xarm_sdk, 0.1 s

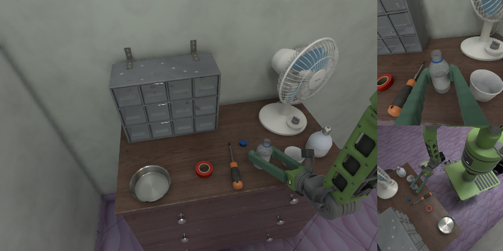R 724 28 59, 80 33 -50, 38 -92 0, 53. Camera 193 227 742, 70 10 -71, 9 -99 -5
arm.set_servo_cartesian([724.0, 28.4, 59.3, -179.5, -60.0, 21.9])
arm.set_gripper_position(321)

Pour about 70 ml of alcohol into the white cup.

arm.set_servo_cartesian([724.0, 28.4, 64.3, -179.7, -59.9, 22.1])
arm.set_gripper_position(306)
